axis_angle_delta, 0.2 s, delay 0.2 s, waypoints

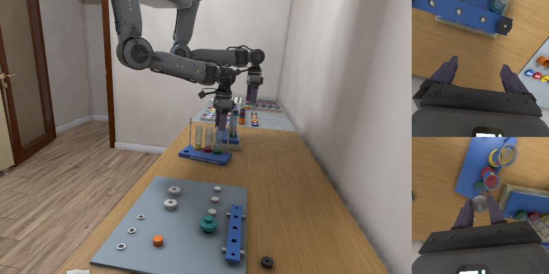R 266 80 140, -1 -1 -100, -65 76 0, 34. L 310 386 222, 0 0 -100, -42 91 0, 94. Base. Camera 611 -888 428, -37 88 -31, 91 41 6

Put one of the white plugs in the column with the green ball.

right position: -0.2 0.0 -0.2; rotation: 0.75 -0.65 -0.12 0.5; gripper: 0.0
left position: -0.1 0.0 0.0; rotation: 0.65 0.75 0.08 0.1
base: 0.0 0.0 0.0
